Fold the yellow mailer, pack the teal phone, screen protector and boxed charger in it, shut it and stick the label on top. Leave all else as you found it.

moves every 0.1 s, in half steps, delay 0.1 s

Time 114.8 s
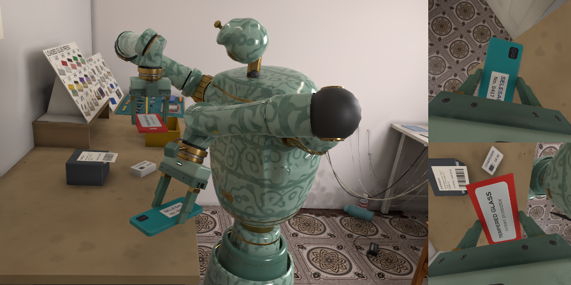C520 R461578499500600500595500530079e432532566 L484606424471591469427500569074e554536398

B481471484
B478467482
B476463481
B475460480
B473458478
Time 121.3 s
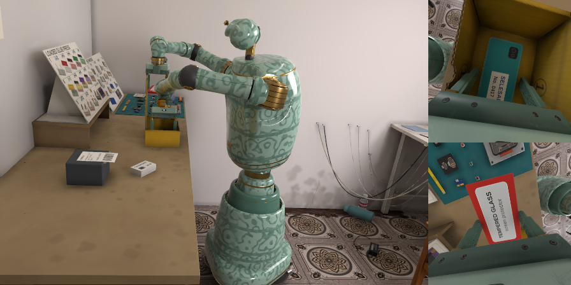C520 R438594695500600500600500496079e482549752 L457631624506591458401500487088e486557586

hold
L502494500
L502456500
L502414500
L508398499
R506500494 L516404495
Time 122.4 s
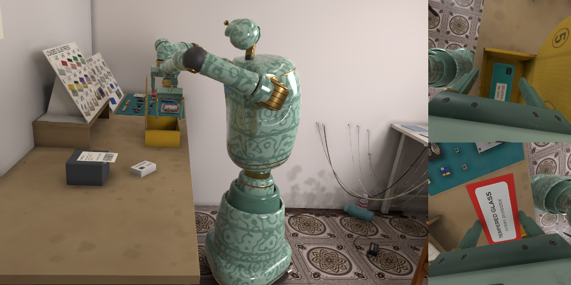C520 R448596682500600501600500499079e478548748 L464607611504593464400503496088e490538567

R541518407498492500500 L523508404512518495500
R530518402498492498500 L520508401512518495500
R518518397498494498500 L514508399512518495500
R506520396498494500500 L504510400512518495500
R500522396500494502500 L495510403512518497500
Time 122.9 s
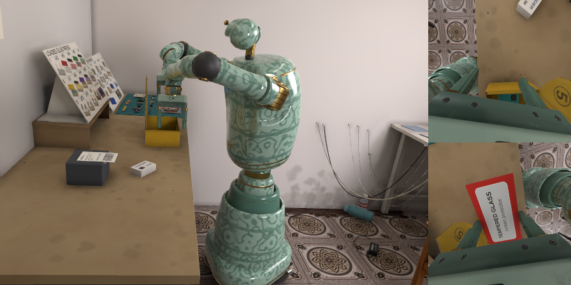C520 R457601656500600500600500506079e463546728 L469609584502597475401506514088e501539535

R500522398498494502500 L483510406512518497500
R501520402498492500500 L471512408512518497500
R505518412498494500500 L456514414512520499500
R509514429498496500500 L448514418512520499500
R507506460 L446514420512520501500
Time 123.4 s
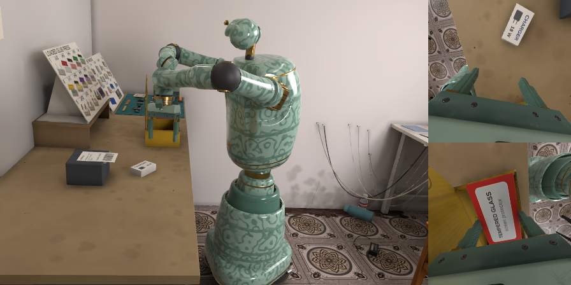C520 R458607629500600501599499512079e455548701 L463612558502599488406506533088e515544518

R503500488 L450514418512520501500
L462516419512518501500
L474522426510516503500
L488538453506510502500
L495548484
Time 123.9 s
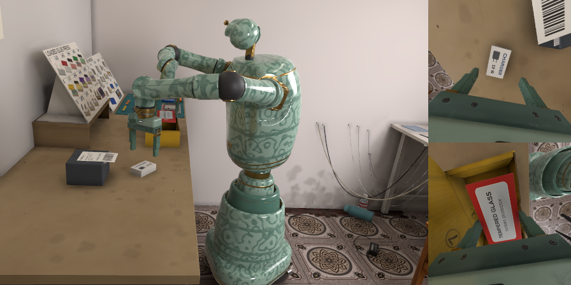C520 R459608624500600500599500513079e455549696 L450617536500600500413501549088e518550514

L500532498
L500508502
hold
hold
R500500500
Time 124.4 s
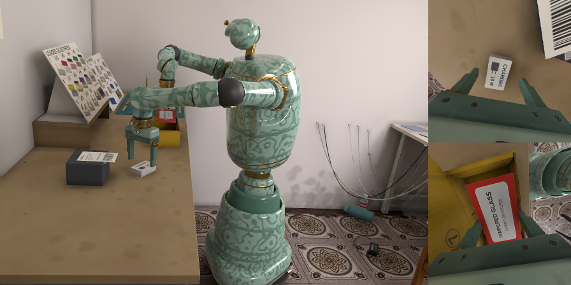C520 R459608624500600500599500513079e455549696 L450624533500600500414500551088e518554513

hold
hold
R500498502 L500498502
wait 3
R490530499 L508508501500500500496
R480562496 L514518501
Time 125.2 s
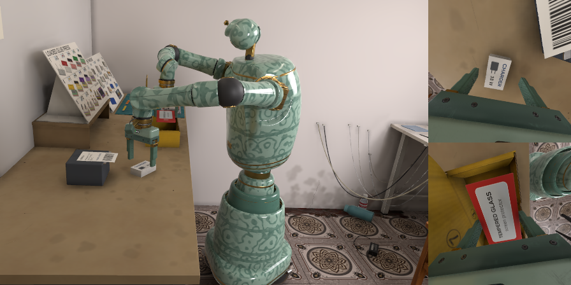C520 R458608624500600500599500513079e455549696 L449624534500600500414500551088e518554513

R484570497 L510522499500498500496
R494562500 L504520498
R502554502 L502518500500500500496
R502544500 L502516502
R502530500 L500510500500500500496
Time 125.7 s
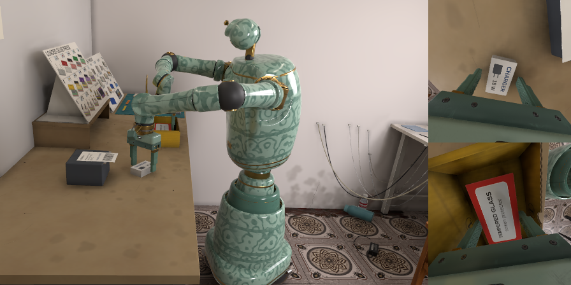C520 R455626624500600500599500513079e453559695 L451630534500600500413500550076e518556513

R500518500 L500502500
R502508502 L502498502500500500496
hold
L500500500500500500496
hold
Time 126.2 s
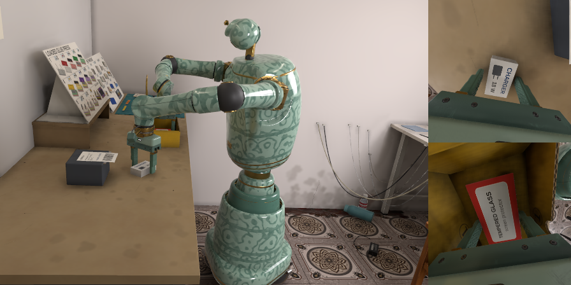C520 R455630624500600500599500513079e453562695 L451631534500600500413500550068e518557513

L502498500500500500496
R502502500
R502504500 L500498500500500500496
L500500500
L500500500500500500496
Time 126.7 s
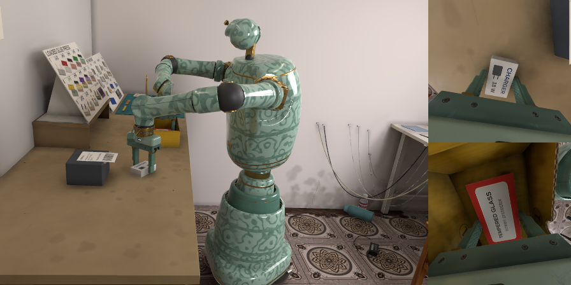C520 R455631624500600500599500513079e453562695 L451631534500600500413500550056e518557513

hold
L502498500500500500496
hold
R500500500500500500500 L500498500500500500496
hold
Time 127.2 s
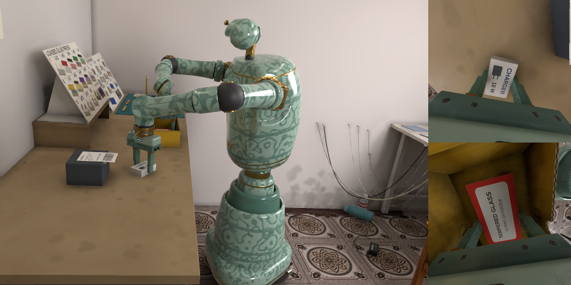C520 R455631624500600500599500513079e453562695 L451631534500600500413500550048e518557513

hold
hold
R502500500500500500511
hold
hold
hold
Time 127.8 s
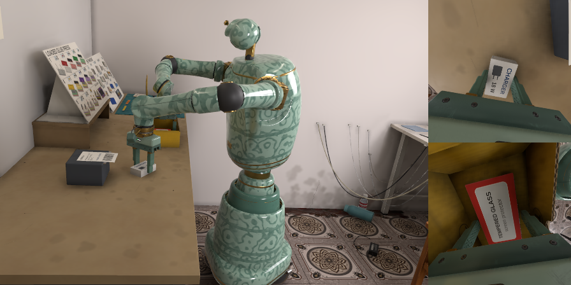C520 R455631624500600500599500513090e453562695 L451631534500600500413500550048e518557513

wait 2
R500496500
R502464500
R502426502
R510406505
R519404510500498500500
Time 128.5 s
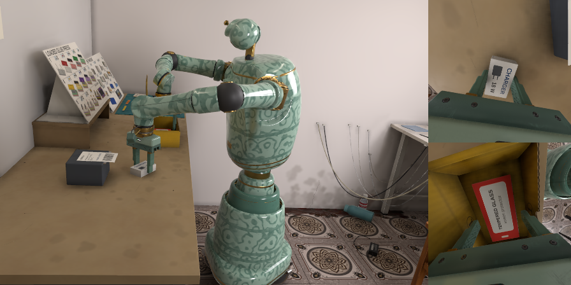C520 R455620624500600500599500513090e453557695 L451631534500600500413500550048e518557513

R519424538498490500500
R513450571496482500500
R505468591492476499500
R503476596492474497500
R497478596492474499500
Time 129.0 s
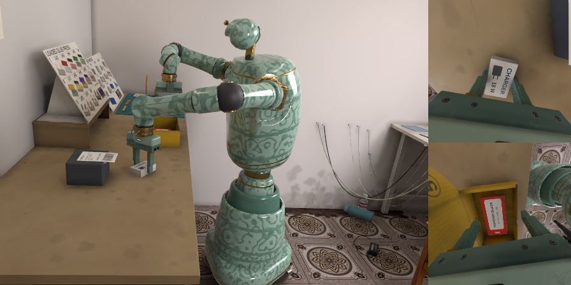C520 R459604640500600495596502528090e457547712 L451631534500600500413500550048e518557513

R493478596492474499500
R485480597492474499500
R477482594492474501500
R463482587492474501500
R448486578492472501500
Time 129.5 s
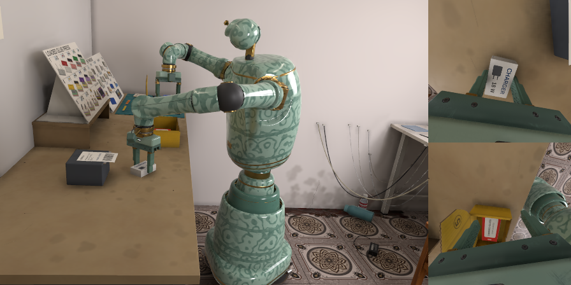C520 R454598666501599486586506550090e471549741 L451631534500600500413500550048e518557513

R429490563492472503500
R414494550492472503500
R410496543492474505500
R415498542492474505500
R428496547492476505500
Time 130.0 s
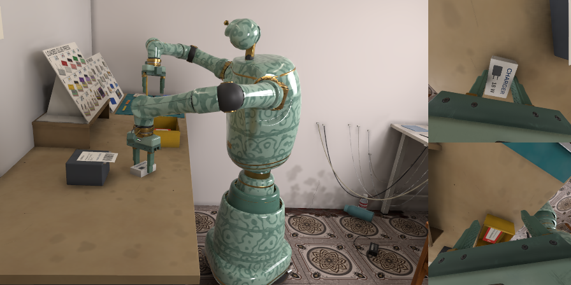C520 R434595681503597478570513570090e478551749 L451631534500600500413500550048e518557513

R446494548494482506500
R471496534496490504500
R491500513500496502500
L502500500
R500500500
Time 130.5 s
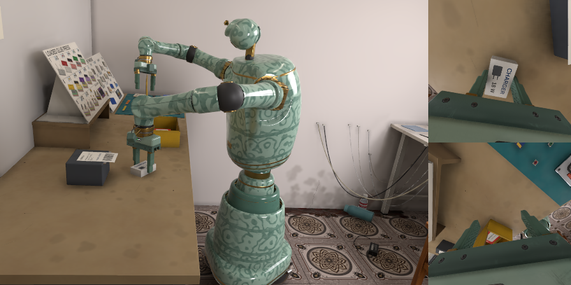C520 R424594689504597474561518577090e478552749 L451631534500600500413500550048e518557513

L502496500
L500462500
L500418502
L503400514500504500500
L508408531500508500500
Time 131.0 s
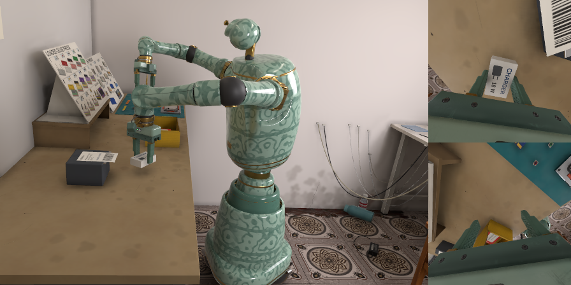C520 R424594689504597475561518577090e477552749 L451619534500600500414500550048e519553513

L516440559500518500500
L523476588500526500500
L535492599500528500500
L543494600500530500500
L547492598502530498500
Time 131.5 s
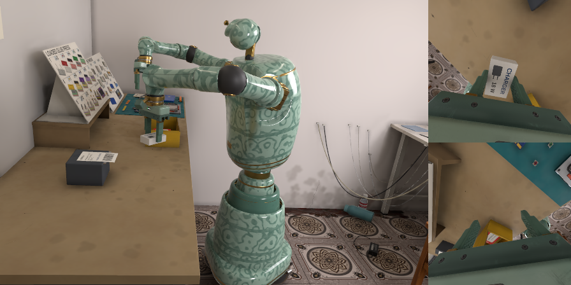C520 R424594689504597475561518577090e477552749 L458609555499600499426500567048e519545515

L545494598502530498500
L536494601502530500500
L528494604502530500500
L518494608502530500500
L506494609502530500500
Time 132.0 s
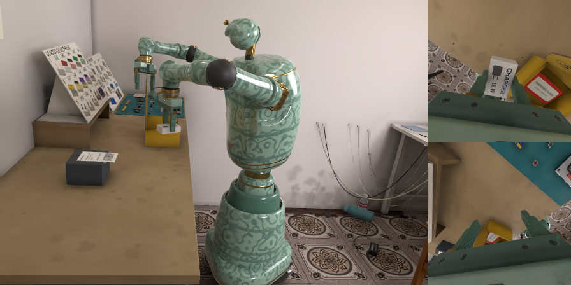C520 R424594689504597475561518577090e477552749 L468607582500600500448500586048e511542522

L494496608500530500500
L484496605500530500500
L476496604502528500500
L472496602502528500500
L471496590502526500500
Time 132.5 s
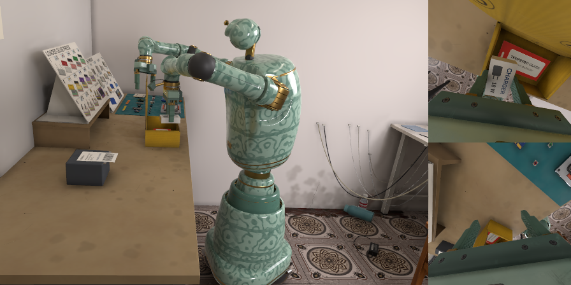C520 R424594689503597475561518577090e477552749 L465606611500600499474501597048e496540544

L474498574502520502500
L483498545502512502500
L493498517
hold
hold
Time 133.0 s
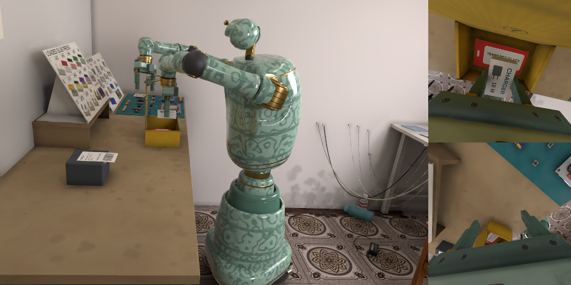C520 R424594689503597475561518577090e477552749 L460606625500600500487500599048e490541559

hold
hold
L500500498
L500500496
hold
hold
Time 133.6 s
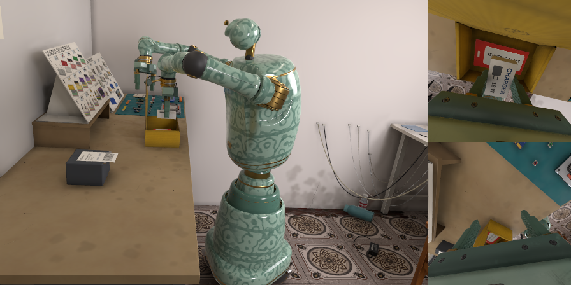C520 R424594689504597475561518577090e477552749 L460606624500600500487500599048e490541559

hold
L490528499
L480556500
L484564501
L492558499
L500548500
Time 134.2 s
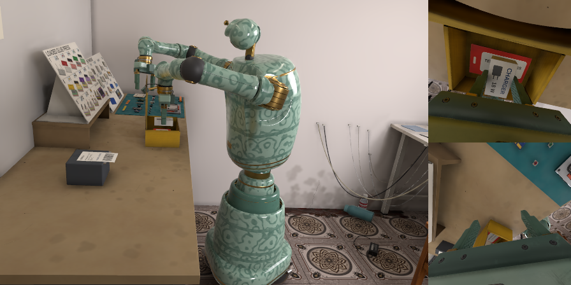C520 R424595689504597475561518577090e477552749 L457616624500600500487500599048e488547560

L502540500
L502528500
L500518500
L500508498
hold
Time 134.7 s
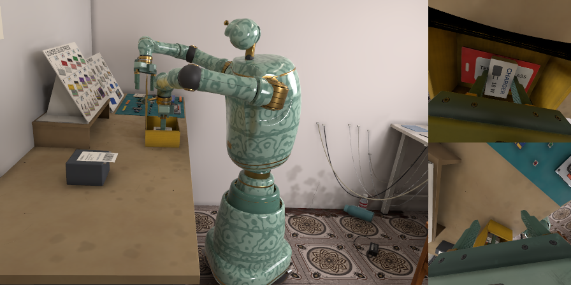C520 R424594689503597475561518577090e477552749 L456626624500600500487500599048e487553561

hold
L500500500
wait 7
L500498500500500500510
hold
hold
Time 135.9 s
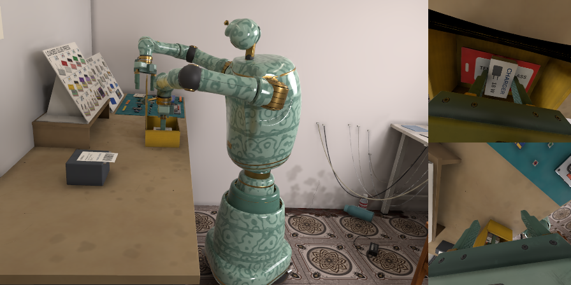C520 R424594689503597475561518577090e477552749 L456626624500600500487500599058e487553561

L502478500
L502446498
L506424498
L514420501
L519430487
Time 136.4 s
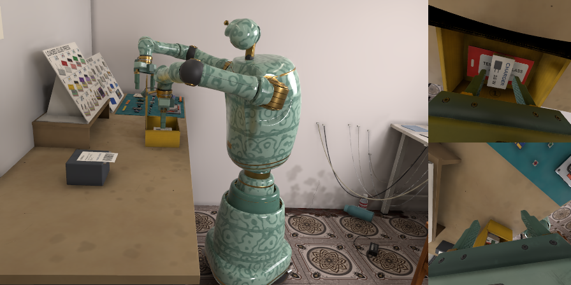C520 R424594689504597475561518577090e477552749 L457616624500600500487500599058e488547560

L521444465
L517464463
hold
L502498498
hold
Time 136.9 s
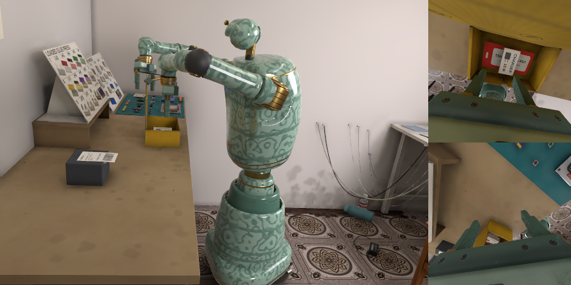C520 R424594689503597475561518577090e477552749 L461603618500600501487499599058e493539554

R500498500500500500460 L502500500500500500460
R505500490496492502460 L500498474508500501460
R510504477492478505460 L497494436520500502460
R513506467489470509460 L499492412528500504483
R513504463487468509460 L507490406530498504500
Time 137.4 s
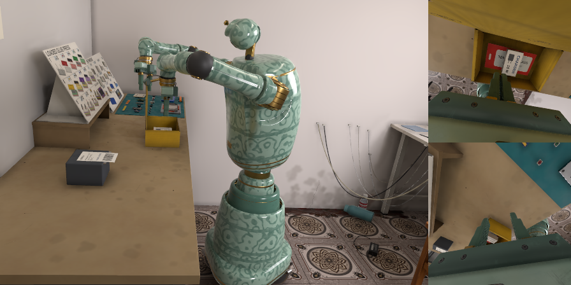C520 R425595687504596472554522581046e477552749 L460603612499600507487493599000e496541545

R513504467485468509482 L503490410530500504500
R512506469485468511500 L487490411528500504500
R513506467487470511500 L466492417528500504500
R513506465487470511500 L447492428528500502500
R513506467487470511500 L440494441524500502500
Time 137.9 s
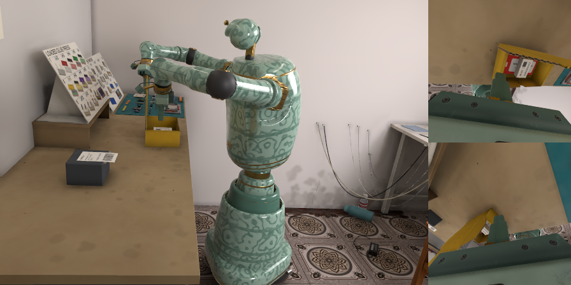C520 R428597677505592462525536590000e477555749 L457600587495593535488464593000e513550518

R513506467487470513500 L443494456520500504500
R513506467485470513500 L462496473512498503500
R513504467485470513500 L485498489
R510504477489478511500 L498498500500500502500
hold
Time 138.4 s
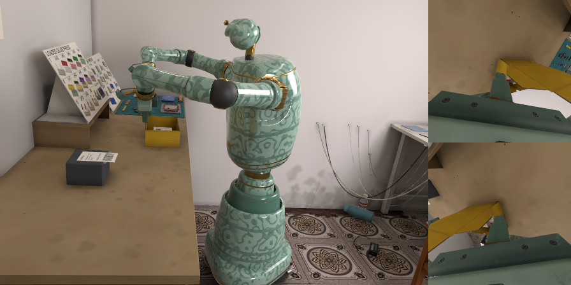C520 R431599667507587452493549587000e475558748 L445599577493587550488450586000e513556517

L502500500500500500500
hold
hold
R500498494 L497498508
R501500484 L495498518
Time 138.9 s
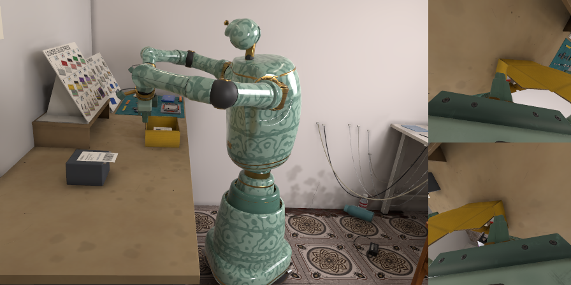C520 R431599666507587450489550586000e476558748 L445599577493586550488450586000e513556516

R504500480500498500500 L498498520
R509500485 L505500516
R517498491 L513498513
R522498496 L519498511
R529498492 L525498516502500500500
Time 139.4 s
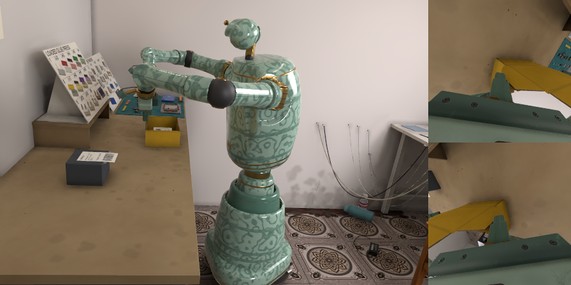C520 R433599663507587451488550586000e474558746 L445599581493587549488450586000e512556518

R537500489496500500500 L532498523504500500500
R540500481494500500500 L534498533508502501500
R536500471492500499500 L527498540510502501500
R529502466490500497500e500498500 L519500542510500501500
R525502464488500497500e496500496 L513502543510500501500
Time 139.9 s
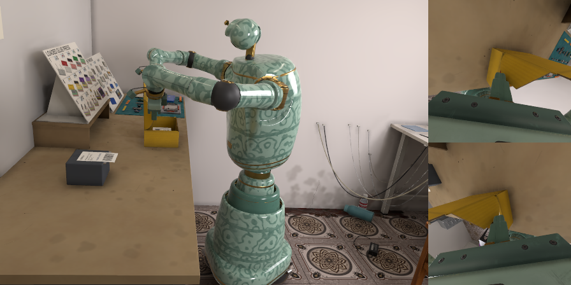C520 R442599659507585448489553584000e476559749 L453599587493585553489447584000e515557515

R519502459490500499500 L507502545510500501500
R511502459490500499500 L499502544510500503500
R505500460492500499500 L493500540510500503500
R501500466494500500500 L489500535508500501500
R499500490 L497500510
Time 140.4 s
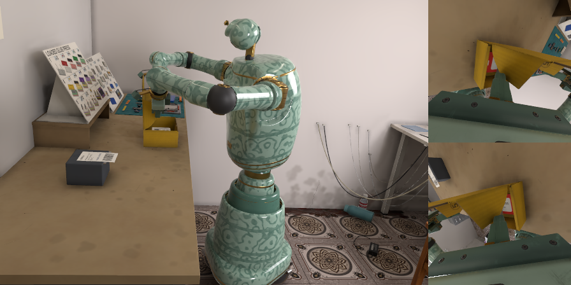C520 R446599648508580441489560579000e474560746 L454599598492580560489440579000e512561517

R500498528498500500500 L510498473
R496492556498500500500 L512494445502500500500
R487486565496500500500 L505488434504500502500
R472476546494500500500 L486476449504500500500
R461464511 L465464479504500500500
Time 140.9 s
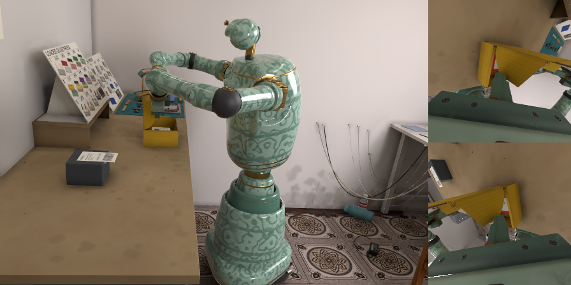C520 R444598656508578438489562577000e479561751 L454598590491578562490437577000e517562513

R461464485498498500500 L458464505
R470472472 L465472517
R484484477 L479482516
hold
hold
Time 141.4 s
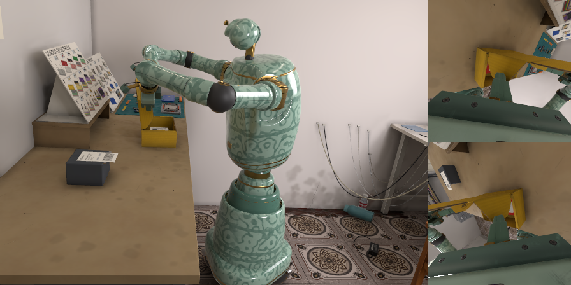C520 R436591654509577437489564576000e474559746 L446590590491577564490436576000e512558517

R502498500
hold
hold
R502498500
hold
hold
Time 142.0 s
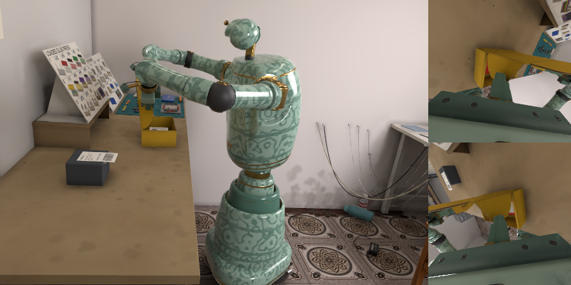C520 R436590654509577437489564576000e474559746 L445590590491577564490436576000e512558517

R500498498
R496498496500502498500 L496498502500498498500
R481498489501508492500 L484498501502490494500
R465498479501512488500 L470498502503482488500
R460500475503512486500 L464500501501480486500
